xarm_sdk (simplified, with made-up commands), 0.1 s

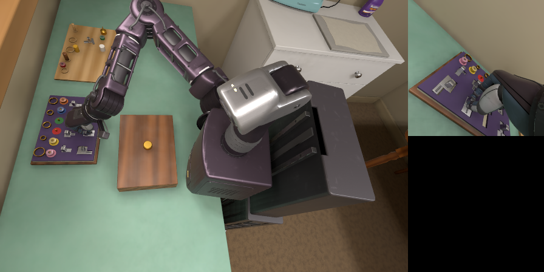R 463 -83 837, 2 -4 -100, 99 14 2, 2, tips 13 27 105, 14 45 106, 6 37 60, -8 34 53, -18 33 48. Base. Camera 195 201 1490, -16 -47 -87, -97 -9 23
arm.set_servo_cartesian([462.6, -83.5, 836.8, 179.0, 2.2, 98.2])
arm.set_gripper_position(19)
arm.move_thumb(12.8, 26.6, 105.1)
arm.move_index(13.7, 45.3, 106.0)
arm.move_middle(5.7, 36.6, 59.5)
arm.move_ring(-7.9, 33.7, 53.3)
arm.move_little(-17.8, 33.3, 47.5)
base.move(0.0, 0.0, 0.0)

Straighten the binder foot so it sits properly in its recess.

arm.set_servo_cartesian([462.4, -83.8, 835.3, 179.0, 2.2, 98.2])
arm.set_gripper_position(23)
arm.move_thumb(12.8, 25.0, 105.1)
arm.move_index(13.7, 46.9, 106.5)
arm.move_middle(5.7, 36.6, 59.4)
arm.move_ring(-8.0, 33.8, 53.2)
arm.move_little(-17.3, 33.2, 48.3)
base.move(-0.1, -0.1, 0.0)
